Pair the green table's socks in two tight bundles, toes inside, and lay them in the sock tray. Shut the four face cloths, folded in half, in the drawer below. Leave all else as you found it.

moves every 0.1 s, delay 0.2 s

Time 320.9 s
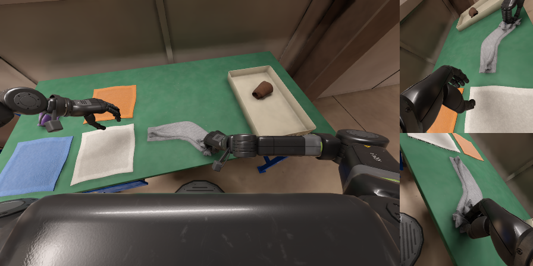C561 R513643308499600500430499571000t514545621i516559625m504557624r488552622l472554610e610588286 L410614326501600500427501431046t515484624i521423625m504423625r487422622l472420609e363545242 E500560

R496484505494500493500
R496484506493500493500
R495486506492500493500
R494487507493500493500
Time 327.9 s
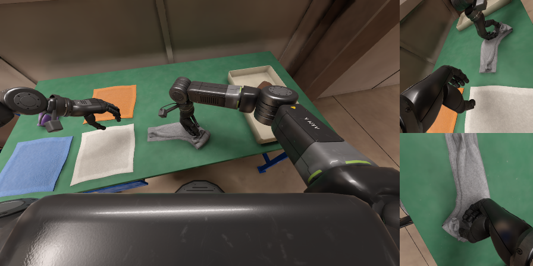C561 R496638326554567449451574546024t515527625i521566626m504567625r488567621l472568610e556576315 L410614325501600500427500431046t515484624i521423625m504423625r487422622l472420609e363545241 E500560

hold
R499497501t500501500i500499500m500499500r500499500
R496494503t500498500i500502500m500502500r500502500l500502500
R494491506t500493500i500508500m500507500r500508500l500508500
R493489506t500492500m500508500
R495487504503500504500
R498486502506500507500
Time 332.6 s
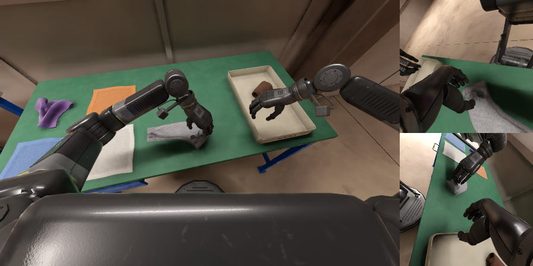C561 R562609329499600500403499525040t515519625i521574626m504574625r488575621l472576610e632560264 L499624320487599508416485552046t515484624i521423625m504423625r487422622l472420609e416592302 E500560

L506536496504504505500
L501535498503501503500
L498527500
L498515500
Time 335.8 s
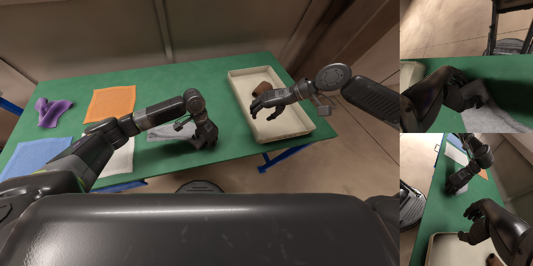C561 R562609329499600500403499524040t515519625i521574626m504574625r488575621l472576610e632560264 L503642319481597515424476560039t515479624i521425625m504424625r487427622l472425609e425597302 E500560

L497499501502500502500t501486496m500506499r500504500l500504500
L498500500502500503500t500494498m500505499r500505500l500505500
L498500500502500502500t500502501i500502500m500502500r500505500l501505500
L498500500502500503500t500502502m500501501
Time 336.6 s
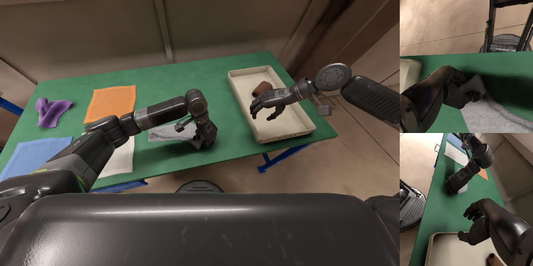C561 R562609329499600500403499524040t515519625i521574626m504574625r488575621l472576610e632560264 L502642320475595520426468559015t516465622i521435624m504433624r487436622l472434609e426595303 E500560

L498500500503500504500
L498500500503500504500t501490497i500507499m500504499r500502500l500502500
L497500501504500505500t501489496
L497500501504500505500t502483493i500510497m500505498r500502500l500502500
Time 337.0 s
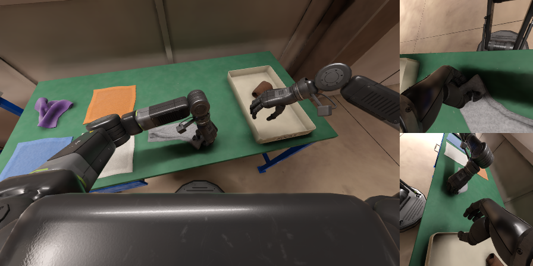C561 R562609329499600500403499524040t515519625i521574626m504574625r488575621l472576610e632560264 L501642321470592524428462558011t516463622i521437624m504436624r487438622l472436609e427595304 E500560

L498500500504500505500t502485494i499510497m500505499r500502500
L499500500503500504500t503478490i499514495m500507498
L499500500t503476489i499516495m501507498r500502499l500501500
L498500500501500501500t503475488i499516494m501507497l500502500
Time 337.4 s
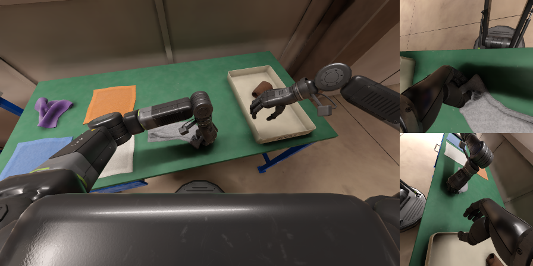C561 R562609329499600500403499524040t515519625i521574626m504574625r488575621l472576610e632560264 L500642321464589528430454555007t516461622i521439624m504438624r487440622l472438609e428594305 E500560

Lt503474487i499517494m501508497r500502500
Lr500502500l500502500
L499501500m500508497
Li500518493r500502500
Lt503473487m500508497
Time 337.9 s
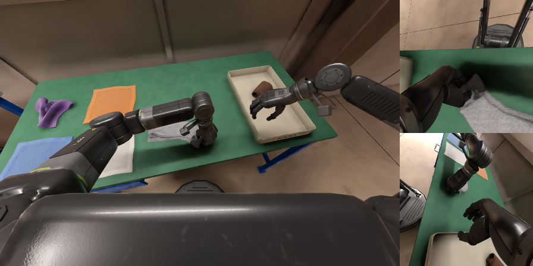C561 R562609329499600500403499524040t515519625i521574626m504574625r488575621l472576610e632560264 L500642322463588529431453555006t516460622i520439625m504439624r487442622l472441609e429593306 E500560

Ll500501500
Lm500509497r501502499
Lt503472486i498518493
hold
Li498519493r500502500l501501500
hold
Lm501509496
L499499500r500502499
L498497500499499498500
L497494501497498496500
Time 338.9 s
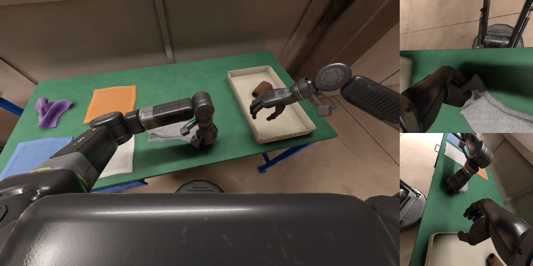C561 R562609329499600500403499524040t515519625i521574626m504574625r488575621l472576610e632560264 L500642322463588529431453555005t516460622i521439625m504440625r487443622l473443609e429593306 E500560

L496491502495497493500
L496487502493496491500
L495487502493496489500l500501500
L495488502493495489500i500520492
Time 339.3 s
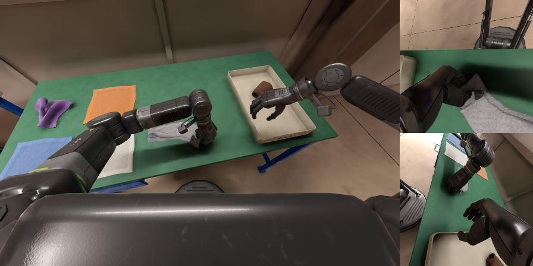C561 R562609328499600500403499524040t515519625i521574626m504574625r488575621l472576610e632560264 L500641322466591525428458555005t516460622i520439625m504440625r487444622l473443609e427593305 E500560

R499499499 L494490502493495489500
L494491503493495489500t503472486r500502500
L493492503494496489500i497520492m500510496
L493493503494496489500
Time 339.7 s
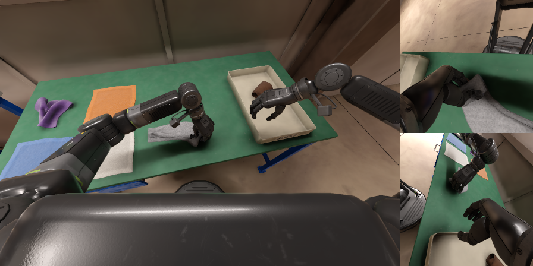C561 R562609329499600500403499524040t515519625i521574626m504574625r488575621l472576610e632560264 L499636322478596515420474554005t516460622i523439626m504440625r487444622l473444609e421594303 E500560

L493494503494496489500t503472486
L493495503493496489500m501510496
L492496504493495489500
L492497503494495489500i499522492
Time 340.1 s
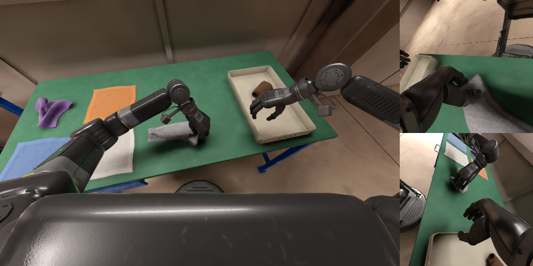C561 R562609328499600500403499524040t515519625i521574626m504574625r488575621l472576610e632560264 L497634323492599506414490551005t516459622i521438626m503440625r487445622l473444609e416596299 E500560

L492498503494495489500
L492498503495496489500t503472486m501511495l500501500
L491499504495496488500i499523491r500502499
L491499503495496488500
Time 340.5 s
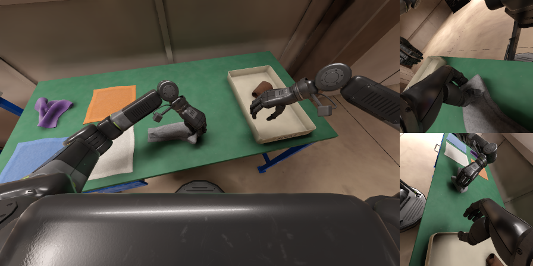C561 R563609328499600500403499524040t515519625i521574626m504574625r488575621l472576610e632560264 L495633324506600497411507545005t516458622i521438626m503440626r487445622l473444609e411598295 E500560

L491499503495495488500m501512495
L491499504495495488500
L490500504495496488500r501502500
L490500504495496489500
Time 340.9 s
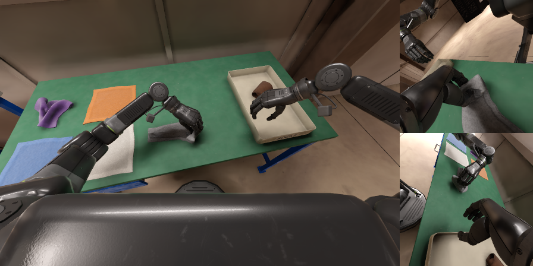C561 R563609328499600500403499524040t515519625i521574626m504574625r488575621l472576610e632560264 L493633326522597491411523539004t516458622i521437627m504439626r487445622l473445609e408601290 E500560

L490500504495496489500
L490501503495495488500
L490502504496495487500
L490504503496495488500
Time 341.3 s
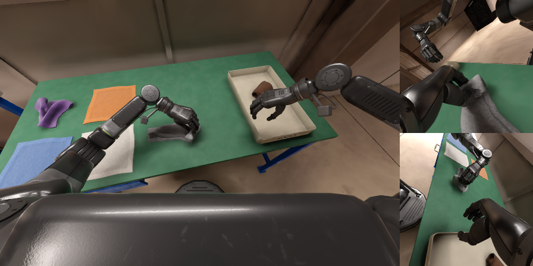C561 R563609328499600500403499524040t515519625i521574626m504574625r488575621l472576610e633560264 L490633327536592486414539532004t516458622i521437627m504439626r488445623l473445609e405604286 E500560

L490505504496496488500l500501500
L489507504496496488500
L489509504497496488500
L490511504497496488500
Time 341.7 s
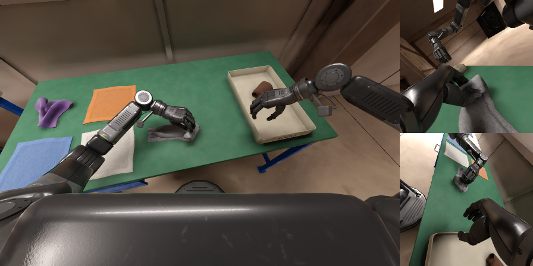C561 R563609328499600500403499524040t515519625i521574626m504574625r488575621l472576610e633560264 L487634329551584484419554524004t516457622i521437627m504439626r488445623l473445609e405607281 E500560

L491511503497496490500
L493510502498497492500
L495506501
L498503500
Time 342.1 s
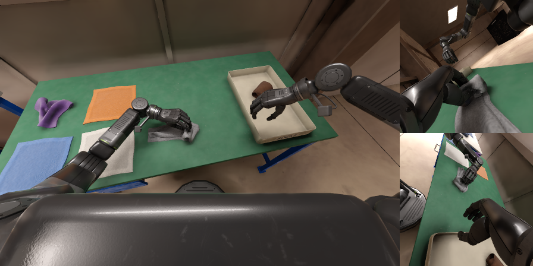C561 R563609328499600500403499524040t515519625i521574626m504574625r488575621l472576610e633560264 L484637331565575484428567518004t516457622i521437627m504439626r488445623l473446609e406610277 E500560

hold
hold
hold
L500498500t503476488i499522492m500512495r500502499l500499500
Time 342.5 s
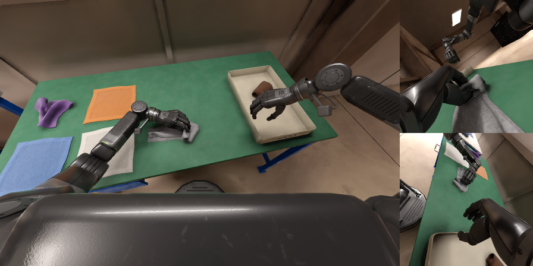C561 R563609328499600500403499524040t515519625i521574626m504574625r488575621l472576610e633560264 L483639331567572484430569516004t516457622i521437627m504439626r488445623l473446609e407611276 E500560

L501498500t501488495i499514495m500507497r500499499l500496500
L501498500t500505501i499504498m500501499r500493499l500492500
L501498499t499509502i499503499r500495499l500494500
L501498499t500513502i500497499m501496499r500491499l500493500
L501498499t500511501r500495500l500494500
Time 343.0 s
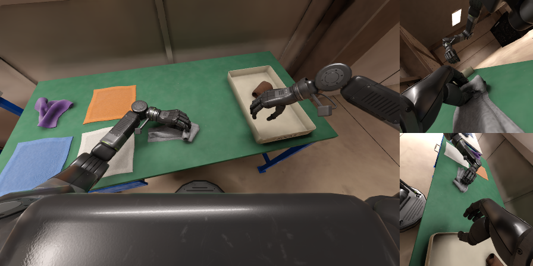C561 R563609328499600500403499524040t515519625i521574626m504574625r488575621l472576610e633560264 L483639331567572484430569516008t515462623i521439626m503439626r487441622l473440609e407611276 E500560

hold
Lt500501500m500499500
Lt500497500
hold
L499499499
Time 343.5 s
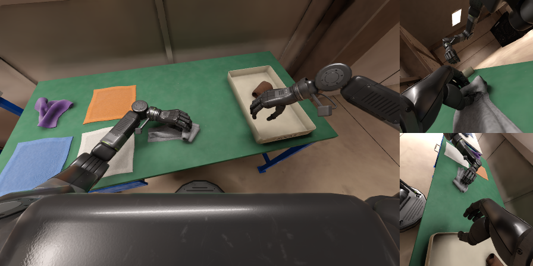C561 R563609328499600500403499524040t515519625i521574626m504574625r488575621l472576610e633560264 L484638331567572484430569516022t515473625i521435625m504435625r487435622l472433609e407611276 E500560

hold
L497497500t500497499i500501500r500504500l500504500
L495495501t500492498i500503499m500502499r500505500l500505500
L491491502
L488489502t500494499r500502500
L488486502500500501500t500499499i499500500m500499500r500499500l500499500
